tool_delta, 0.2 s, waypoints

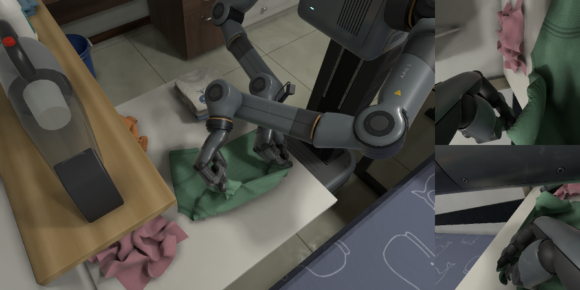R 185 695 428, 61 52 -60, -70 0 -72, 0, tips 9 45 121, 24 49 122, 6 45 64, -14 42 57. L 14 663 339, 48 58 -66, 82 -1 58, 0, tips 9 -52 118, 23 -38 118, 6 -46 63, -14 -42 56. Base. Camera 1496, 0 82 57, 100 0 0

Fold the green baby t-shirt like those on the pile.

R498500497500501500500t508491502i501508502m500498508r500498506 L500500500t509499501i501495502m500501500r500500501 B500500500
